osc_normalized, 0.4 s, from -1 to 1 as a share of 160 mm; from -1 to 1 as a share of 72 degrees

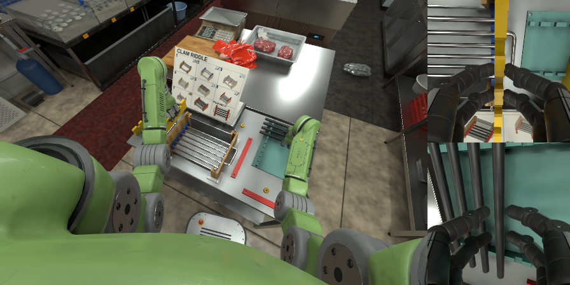R 612 -273 60, 36 -9 -93, -90 22 -37, 18, tips 18 -17 146, 18 17 147, -18 17 147, -18 -17 147. L 527 332 192, 1 1 -100, 24 97 1, 6, tips 18 11 145, 18 -11 146, -18 -11 145, -18 12 145. Base. Head 13 60. Camera 99 16 785, 49 11 -87, 23 -97 0

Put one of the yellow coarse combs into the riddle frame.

[0.000, -0.002, -0.001, 0.000, 0.000, 0.000, 0.72, 0.000, 0.000, 0.000, 0.000, 0.000, 0.000, 0.000, 0.000, 0.000, 0.000, 0.000, 0.000, -0.076, -0.581, 0.085, 0.000, 0.000, 0.000, 1.00, 0.000, 0.000, 0.000, 0.000, 0.000, 0.000, 0.000, 0.000, 0.000, 0.000, 0.000, 0.000, 0.000, 0.000, 0.000, 0.000, 0.000]
